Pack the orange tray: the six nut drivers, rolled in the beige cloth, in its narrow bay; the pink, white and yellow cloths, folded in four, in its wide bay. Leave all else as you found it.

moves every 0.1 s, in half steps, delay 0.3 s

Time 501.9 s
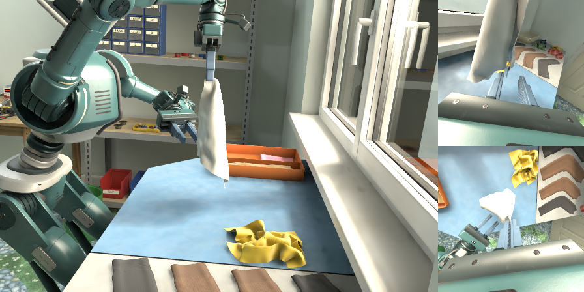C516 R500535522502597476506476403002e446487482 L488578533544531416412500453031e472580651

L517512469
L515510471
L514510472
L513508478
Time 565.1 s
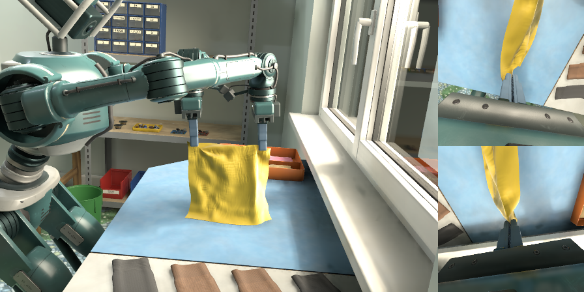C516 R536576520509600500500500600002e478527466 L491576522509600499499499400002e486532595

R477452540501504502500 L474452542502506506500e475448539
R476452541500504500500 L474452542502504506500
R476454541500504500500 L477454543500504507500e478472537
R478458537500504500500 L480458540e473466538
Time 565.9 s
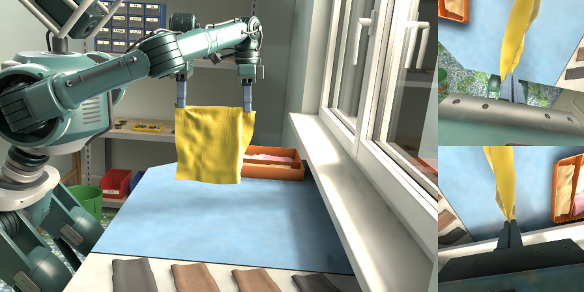C516 R526556537509600499507500600002e474516480 L480556540501600499493499400002e478518612

hold
hold
hold
hold
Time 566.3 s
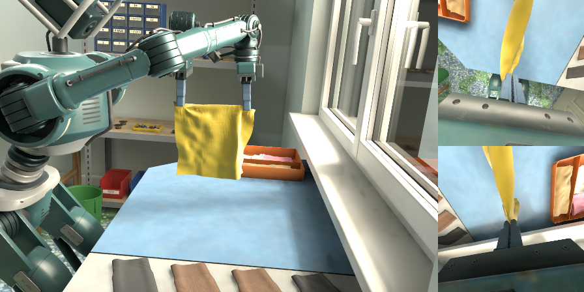C516 R526556537508600499507500600002e474516481 L480556540500600500492500400002e477517613

hold
hold
hold
hold
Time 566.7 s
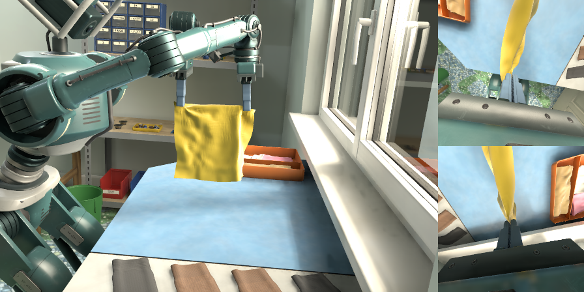C516 R526556537508600499507500600002e474516481 L480556540500600500492500400002e477517613

hold
hold
hold
hold
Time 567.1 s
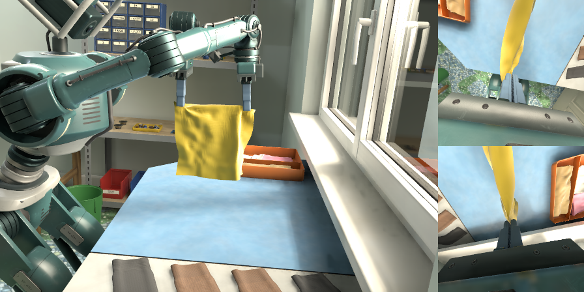C516 R526556537508600499507500600002e474516481 L480556540500600500492500400002e477517613

hold
hold
hold
hold
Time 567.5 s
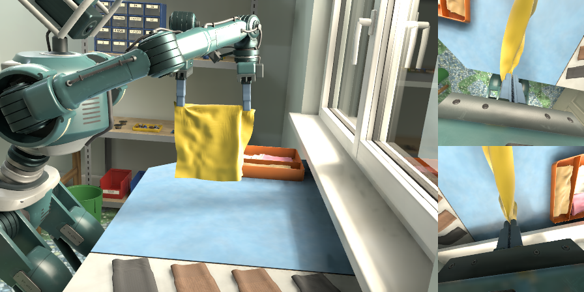C516 R526556537508600499507500600002e474516481 L480556540500600500492500400002e477517613

hold
hold
hold
hold
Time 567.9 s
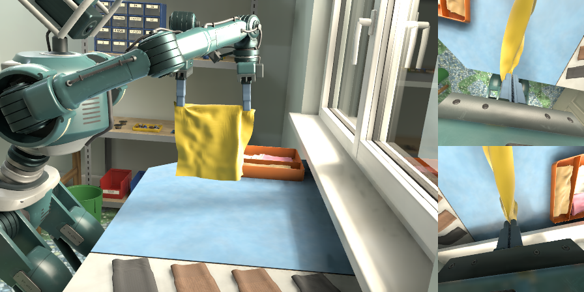C516 R526556537508600499507500600002e474516481 L480556540500600500492500400002e477517613

hold
hold
hold
hold
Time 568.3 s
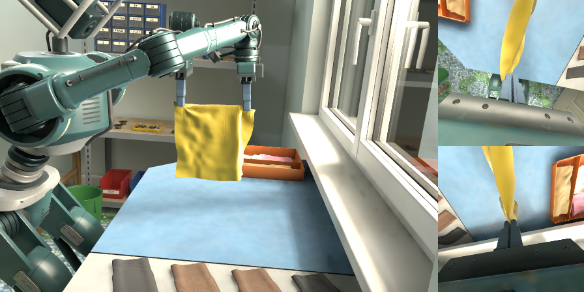C516 R526556537508600499507500600002e474516481 L480556540500600500492500400002e477517613

hold
hold
hold
hold
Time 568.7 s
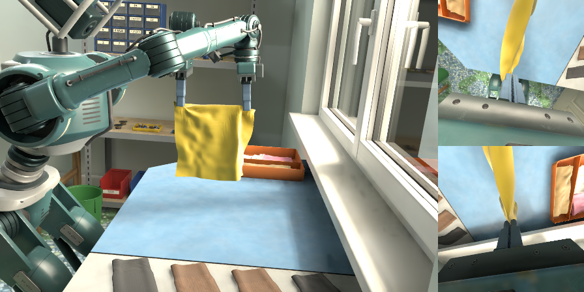C516 R526556537508600499507500600002e474516481 L480556540500600500492500400002e477517613

hold
hold
hold
R503514508 L502514509
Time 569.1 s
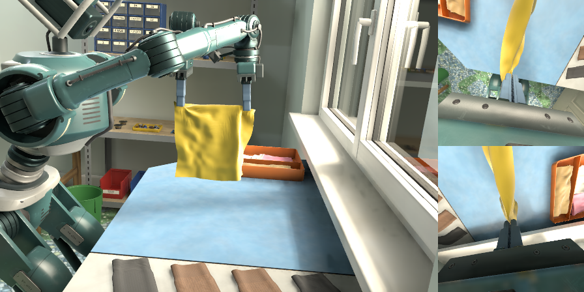C516 R526556537508600499507500600002e474516481 L480556540500600500492500400002e477517613

R505526516501500502500 L502526516
R508532517501500504500 L504532515
R507532510 L503532510
R505532506500500503500 L502532509
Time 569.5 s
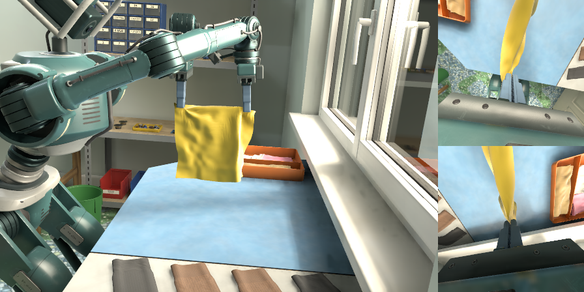C516 R526558538508600499507500600002e474517481 L480558542500600500492500400002e477518614

R504530505 L501530504
R502530493501502502500 L500530493
R500530480503502500500 L498530481502500499500
R501530469504500499500e508504454 L497530470504500499500
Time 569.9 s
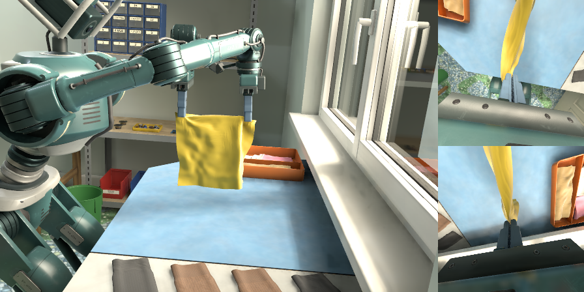C516 R527565540505600500507500600002e475521484 L481565544500600500492500400002e477522617

R501530464 L495530464
R498530461503500500500 L497530462503500500500
R498532461503500500500 L498532461503500500500
R500536460503500500500 L496536458
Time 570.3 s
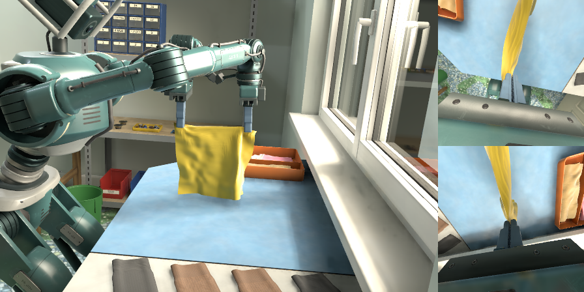C516 R527572536506600501507498600002e477524478 L480571539500600502492502400002e480524613

R500540457 L496542458
R499544456502500499500 L497546457502500499500
R499546456 L496546455
R498548454e495516454 L495546454
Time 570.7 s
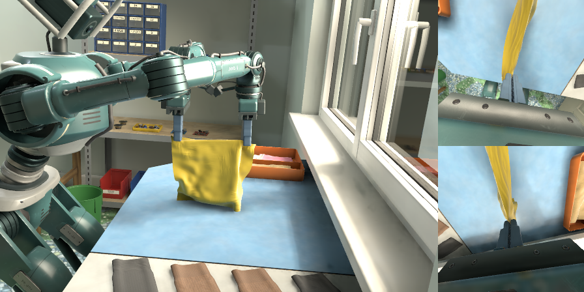C516 R527579527505600503507496600002e478527467 L479579530500600504492504400002e483526604

R498548454e493516455 L496548452501500502500
R498546454503500500500e494520456 L496548452
R499546453e493522458 L498546454
R499544453e492518463 L496544455
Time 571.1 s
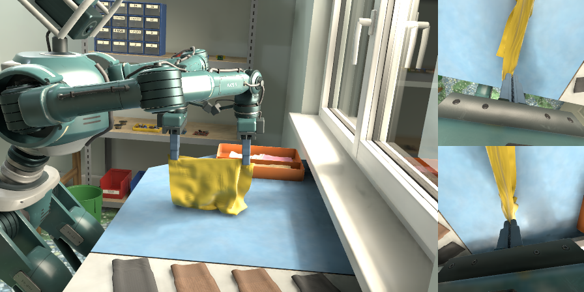C516 R526588518506600504507496600002e477531456 L479588522501600505493505400002e486530593

R498544454 L496544452
R498542451 L496542452
R498540451 L496542452e496520452
R498538454 L495538454e494514452
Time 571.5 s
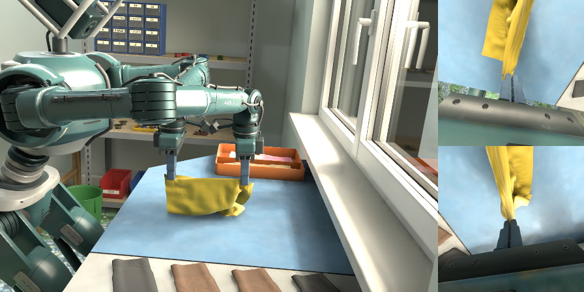C516 R526600507506600505507494600002e475535447 L478600510500600506492506400002e487536582

R499534456 L496532455
R498526458 L496526458
R498518461 L497520462
R499514463 L498514464
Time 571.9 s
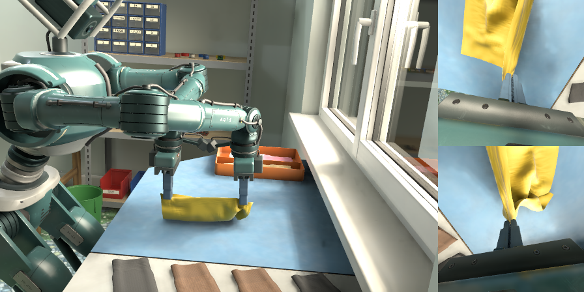C516 R525609496506600505507494600002e473540439 L477608500500600506492506400002e486540571

R499514466 L498512464
R499512466500502500500 L496510465
R499508468 L497508470
R500504480 L498504481
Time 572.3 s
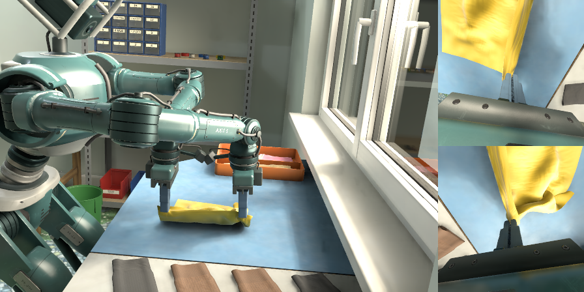C516 R524613488506600505507494600002e470542433 L477613491500600506493506400002e484544562

hold
hold
hold
hold
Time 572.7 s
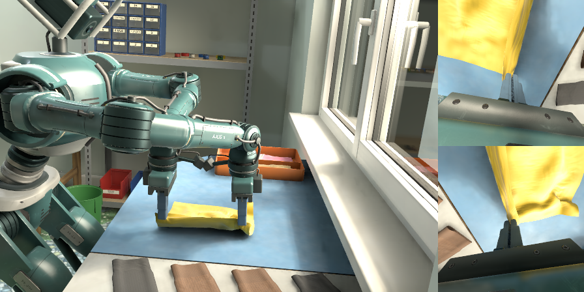C516 R524614482506600505507494600002e467544429 L476614486501600506492506400002e482546556

R498500491497500500500 L496500491497500500500
R494500482494500499500e496488495 L493500480496500501500
R492500476493500500500 L491500474494500502500
R492500473493500500500 L491500472491500502500
R491502469491500502500 L490502470490500500500
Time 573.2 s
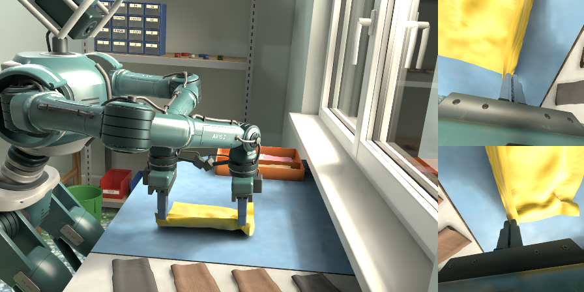C516 R524614482506600505507495600002e467543428 L476614486501600505492505400002e482546556

R490500467490500500500 L489502468490500500500
R490500467490502500500 L490500467491500502500
R490500467493502500500 L490500467491500502500
R490502470493500500500 L490502470491500502500
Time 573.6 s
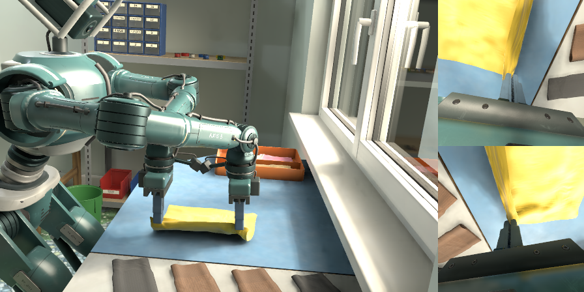C516 R522615476505600499507501600002e465542426 L474614479500600499492499400002e481547553

R491502472490500500500 L491500472493500500500
R493502475491500502500 L492500473493500500500
R493500478496500501500 L493500478493500500500
R498500487497500500500
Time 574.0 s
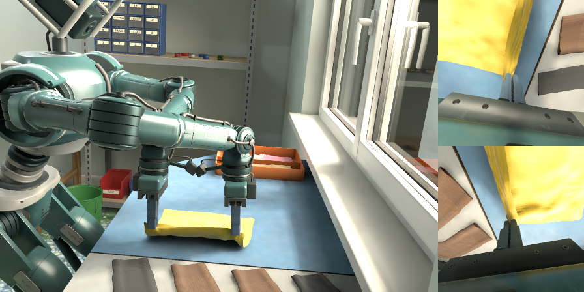C516 R519615470505600493508506599002e463541423 L472615473499600493493493401002e479549550

R499500496 L498500497
hold
L500502500
hold
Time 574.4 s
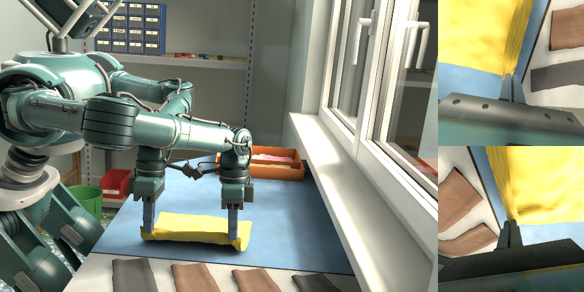C516 R518615464504599488508512599002e461541422 L471615468499599488493488401002e478550548

hold
hold
R503486510504502499500 L501484512504500499500e503480500
R504472522512502499500 L503472523510502497500
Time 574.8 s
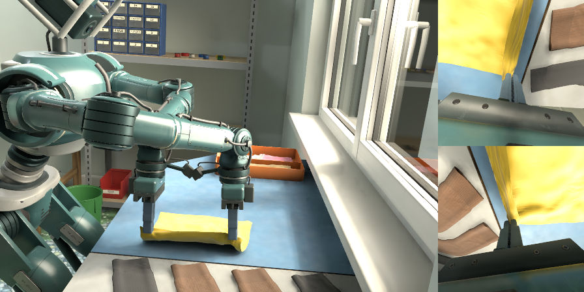C516 R518615464504599488507512599002e461541422 L471615468499599488493488401002e478550548

R506468528514502499500 L506470531513502498500
R507474530514502499500e498488501 L507474535516502498500
R509480538516502498500 L509480541518502497500
R508486544517502499500 L509486548516502495500
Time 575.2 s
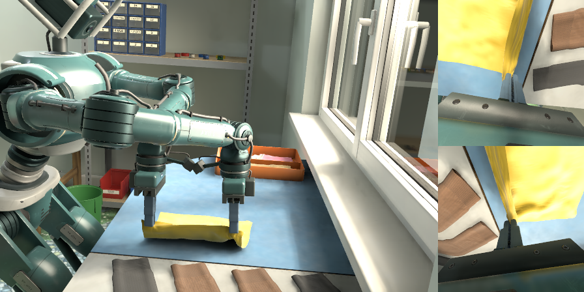C516 R518611467505600493509506599002e461540421 L471611471500600493492493401002e478547548

R511490547517504499500 L511490554516500495500
R512494549519504498500 L511494557519500495500
R512500552519504498500 L510502556519502495500e505482514
R510508550519502498500 L510510556519502495500
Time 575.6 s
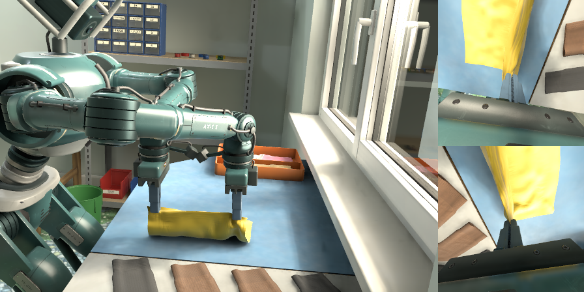C516 R520607476505600505510494599002e462539423 L473607481504600505491505401002e479543551

R511514547520502500500 L511512554519502495500
R511516544520504500500 L510516550519502495500
R509518541519504498500 L510518546519502495500
R509520538519502498500 L507522542518502497500
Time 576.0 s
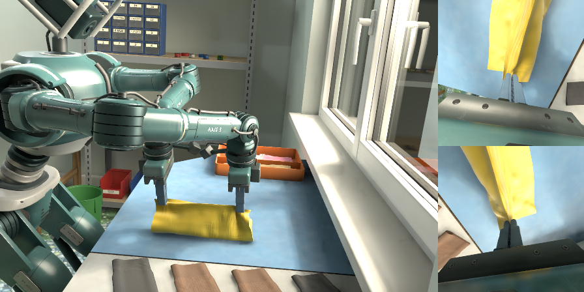C516 R522607486507598517513482598002e464542425 L475607492507598517490518402002e481539555

R508522534517502499500 L506522538516500498500
R507524530513502500500e507514510 L505522534513500498500
R505522524507502500500 L505522526
R505520516 L503522520
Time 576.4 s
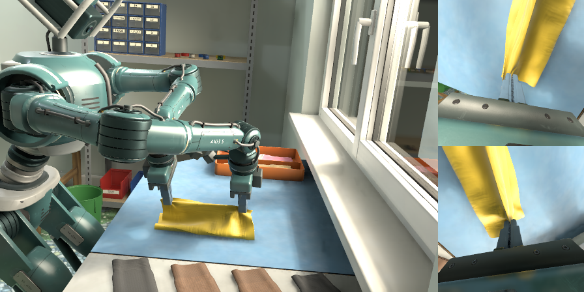C516 R524611495507595531515468594002e466547427 L478611502511595530490531406002e482540557

R504522512497502500500 L502522516497500500500
R503520510493502500500 L501520512494502499500e507502515
R502512506 L501512504e503500508
Le500498500
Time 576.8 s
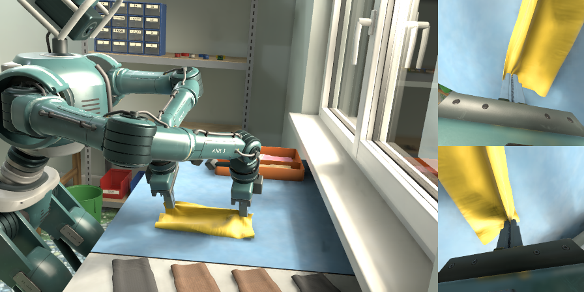C516 R526617501508593536516463591002e468550429 L479617509512593536490537408002e483542559

hold
hold
R500504507492494499500 L499506498491498502500
R501512512483488498500 L499512496483496501500
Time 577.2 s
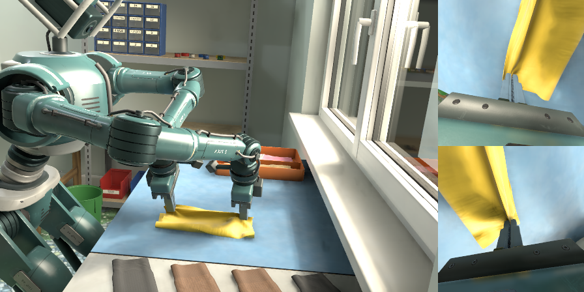C516 R526619502508594534517466592002e469550432 L479619510513593533489535407002e484542561

R501514512478490497500 L500514497480496500500
R500512507476492498500 L499512496477498500500
R501510504477496500500 L498510497476500501500
R500510503477500503500 L500512500477500503500
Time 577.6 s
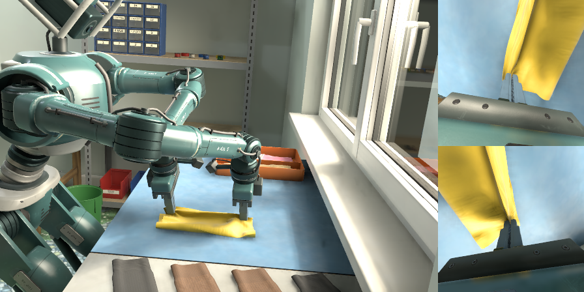C516 R526620503507596528512471595002e471550435 L479620509512595527491529405002e485543563

R500508500476500501500 L502508499475500504500
R500506500476500501500 L502504499476502501500
L500502500486502501500
R499502498496500501500 L500504500496500501500
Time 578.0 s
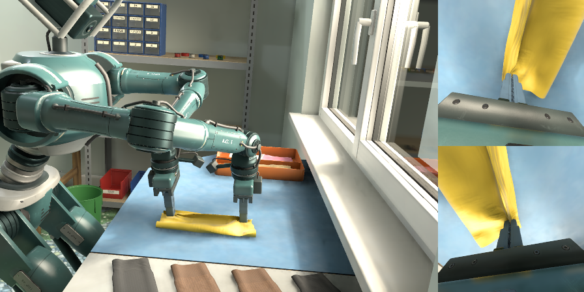C516 R526623504506599509509491599002e475548443 L479623509511599509491510401002e487545572

R500502497
hold
hold
R500502497500500500510 L499502498500500500510
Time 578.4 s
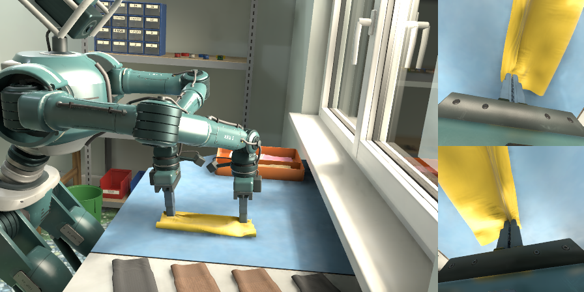C516 R526623504506600500509499600002e477546448 L479623508510599499490500400002e488546579

R499502496500500500513 L499500496500500500513
R500500493 L501500494
R500500493500500500508 L501500494500500500506
L501502494
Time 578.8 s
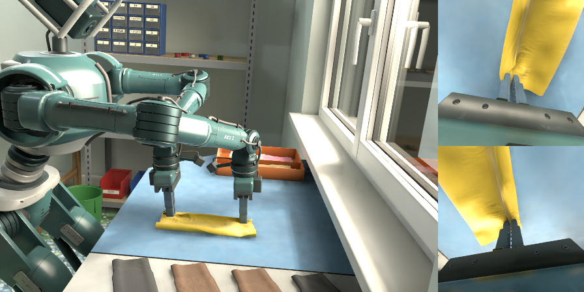C516 R526624504506600500509500600008e477546448 L479623508510599499491500400010e488546578

R499500496500500500506 L501500494500500500506
R500500493 L500500493
R500500493500500500506 L500500493500500500506
R499500496 L499500496
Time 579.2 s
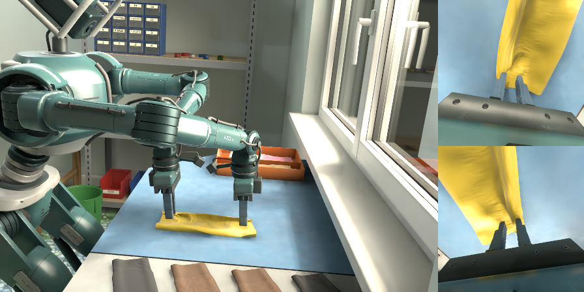C516 R526624502506600500509500600025e477546447 L479623507510599499491500400025e488546577

R499500496 L499500496
R500494497 L500494497
R502486499 L499486498
R500470500 L500470500e500478503
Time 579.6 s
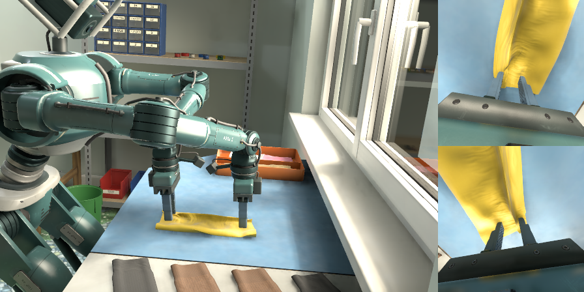C516 R526623501506600500509500600033e476546446 L479623506510599499491500400032e488546576

R499452498 L501452502e499468506
R500438493 L505440506e498464511
R498440487 L506440511
R497462490 L505462506
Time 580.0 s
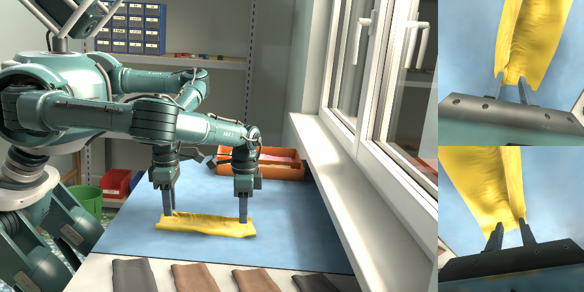C516 R526620501505600500509500600033e476545445 L478620505510599499491500400032e488544576

R500486497
L500500500
hold
L500502497501500502492
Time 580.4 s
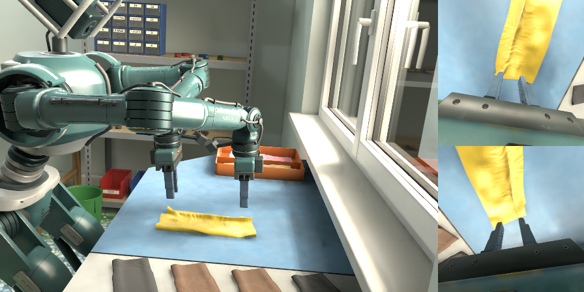C516 R526608499506600500509500600033e474539442 L480608507510599499490500400032e487538579

L503514485501498504500
L507526472500498510490
L507532470501498512500
L507530472500498510496
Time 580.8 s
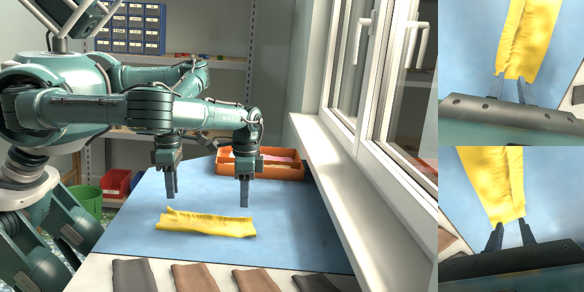C516 R526608499506600500509500600033e474539443 L480608506509600499491500400025e487538579

L505528476500500507500
L504526482501500504500
L503524488
L501522492498500501500
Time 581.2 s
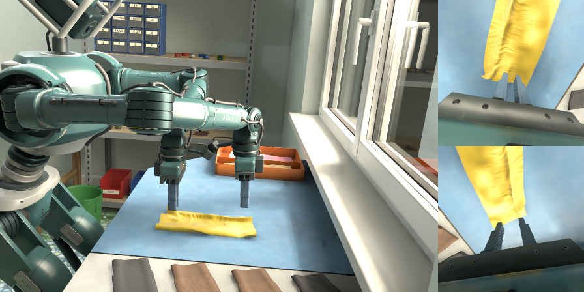C516 R526609499506600500509500600033e474539443 L481614500502600500492500400014e487544573

L499520496
L498518497500500500497
L499514498
L502510499
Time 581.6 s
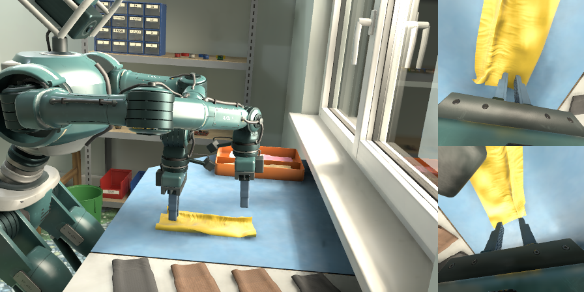C516 R526609499506600500509500600033e474539443 L482620497500600500492500400014e486548570

hold
L500502500
hold
hold
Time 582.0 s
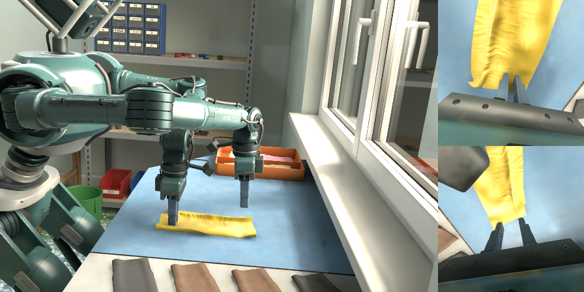C516 R526609499506600500509500600033e474539443 L481623497500600500492500400011e486550569

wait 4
L499502496
L498502491
L496500488
L495500486
L495500486
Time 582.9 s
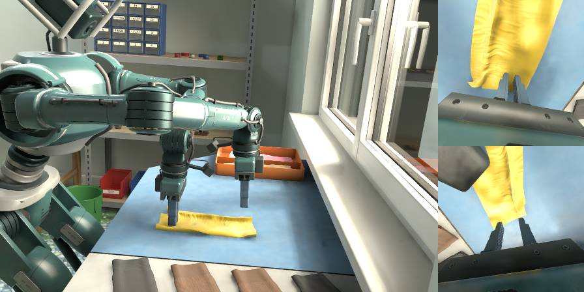C516 R526608499506600500509500600033e474539443 L481623496500600500492500400011e486550569

L498500487
L499500488
L497500490e497494490
hold
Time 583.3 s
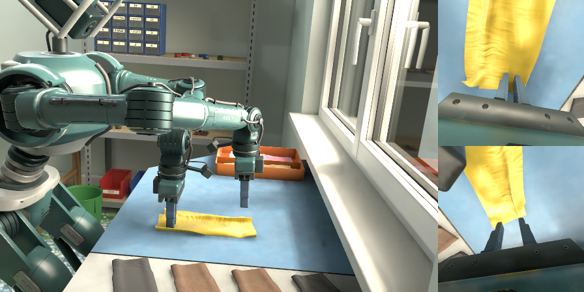C516 R526609499506600500509500600033e474539443 L480623494500600500492500400011e485551566

hold
hold
L500490500
L500480500500500500503
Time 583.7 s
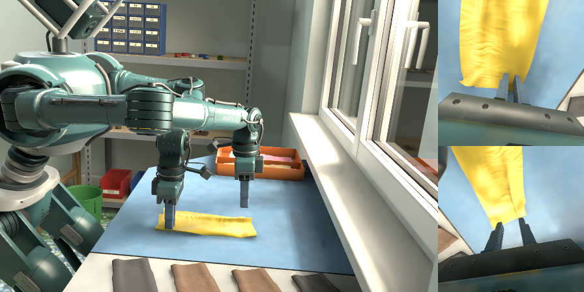C516 R526609499506600500509500600033e474539443 L480623492500600500492500400011e485550564

L500472503500508500500
L499470506500516500506
L500470507500524500500
L500472510500528500500
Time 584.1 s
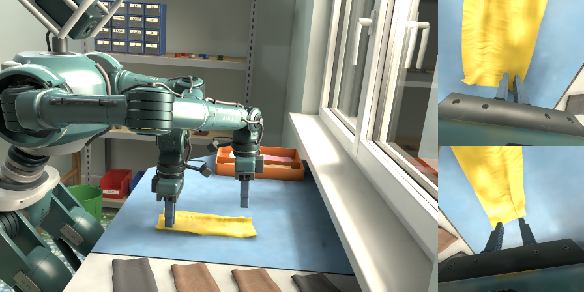C516 R526608499506600500509500600033e474539443 L480622492500600500492500400011e485549564

L501480514500530500500
L502488516500532500504
L501494517500534500500
L500496520500534500500e503488518
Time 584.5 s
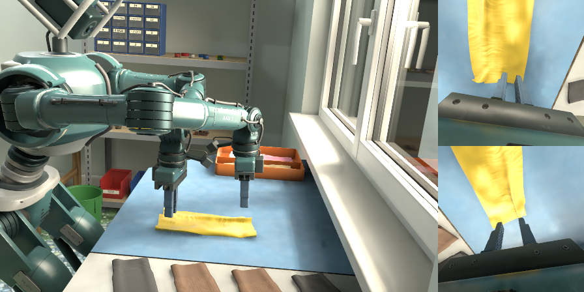C516 R526608499506600500509500600033e474539443 L480615493500600500479500402017e486546566

Re500492503 L501496522500534500500e505490516
L501496522502534499503
R500500500 L501496522500534500500
L500496523500534500500
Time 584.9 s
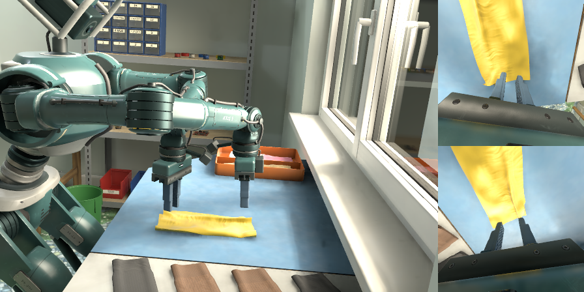C516 R526609499506600500509500600033e474539443 L480613497500600500452500412021e487544571

L500498523500534500500
L501498522500534500500
L501498522503534500500
L501498522503534500504
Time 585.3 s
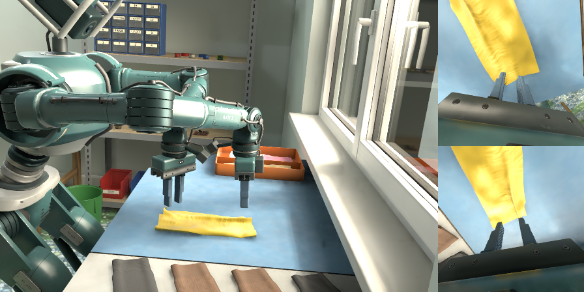C516 R526609499506600500509500600033e474538443 L480612502500600500431500428024e487543576

L500500520500534500500
L501500517500534500505
L501502514500532500500
L502504513500530500506e500496510
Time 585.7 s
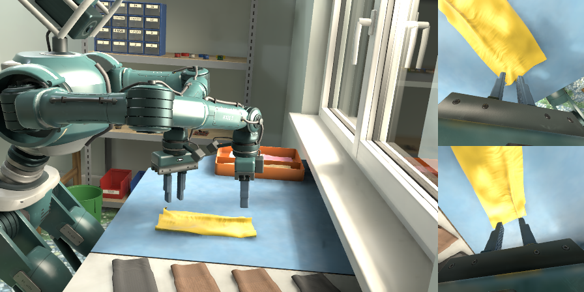C516 R526609499506600500509500600033e474538443 L481611506500600500416500446024e488543580

L501506512500530500500
L501508512500530500500
L500510510500530500500
L500510510500530500500
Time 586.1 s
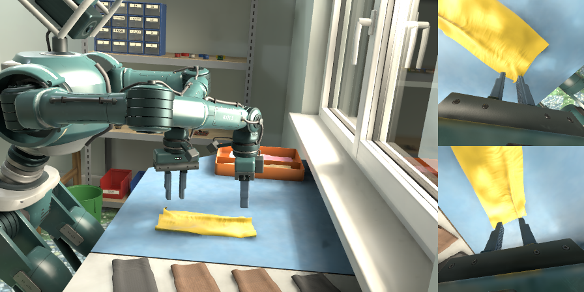C516 R526609499506600500509500600033e474538443 L481612510500600500405500469024e488543584

L502510509500530500500
L502510509502526499500
L499508506502516499500
hold
